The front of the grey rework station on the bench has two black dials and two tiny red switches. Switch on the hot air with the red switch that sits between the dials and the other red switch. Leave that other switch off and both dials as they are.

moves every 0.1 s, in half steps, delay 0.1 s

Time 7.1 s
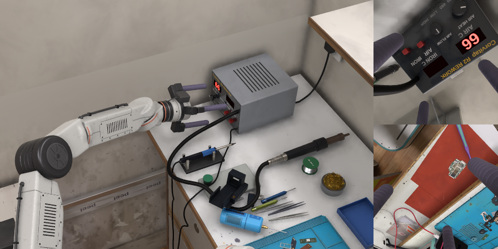C544 R524814409500600500459500591116e535759312 L524827606583530547468458585116e417775500

L493500496
hold
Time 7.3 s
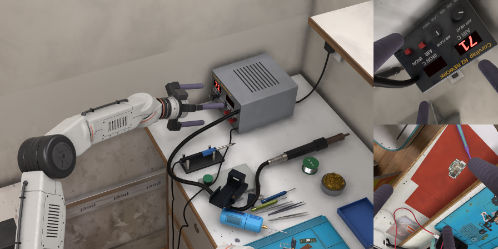C544 R524814409500600500459500591116e535759312 L522827605581535547468459585116e420771497

L498498496
hold
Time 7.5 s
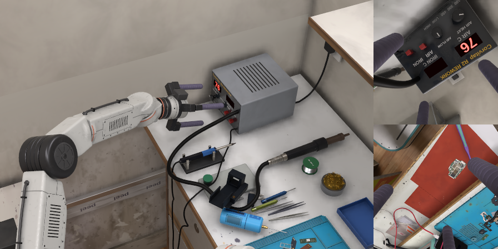C544 R524815409500600500459500591116e535759312 L522827605581536547468459586116e421770497

hold
hold
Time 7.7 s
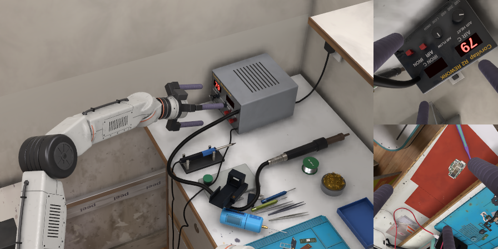C544 R524814409500600500459500591116e535759312 L522827605581536547468459586116e421770497

hold
L499496499
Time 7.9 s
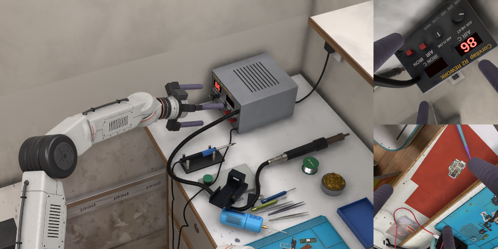C544 R524814409500600500459500591116e535759312 L522827605581536547468459586116e421770497

hold
hold
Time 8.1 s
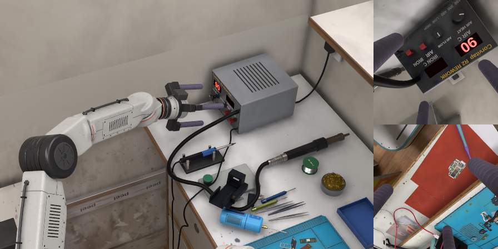C544 R524814409500600500459500591116e535759312 L522827605581536547468459586116e421770497

hold
hold
